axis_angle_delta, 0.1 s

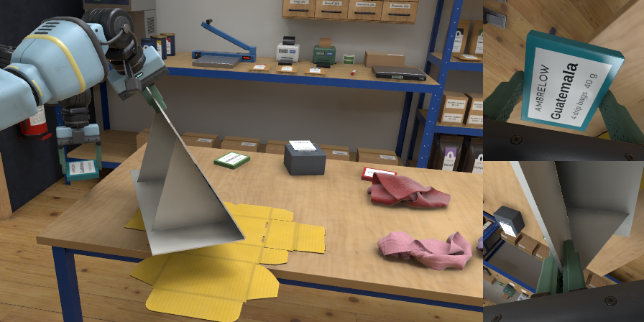R 660 -145 330, 47 35 -81, -87 1 -50, 3. L 481 151 81, 0 -17 -98, 100 3 -1, 84. Base. Camera 514 -1049 571, 33 86 -38, 94 -34 3

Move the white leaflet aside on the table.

right position: 0.0 0.1 0.1; rotation: -0.18 -0.98 0.02 0.3; gripper: 0.0
left position: 0.0 0.1 0.0; rotation: -0.94 0.33 0.06 0.1; gripper: 8.1
base: 0.1 2.4 -1.6
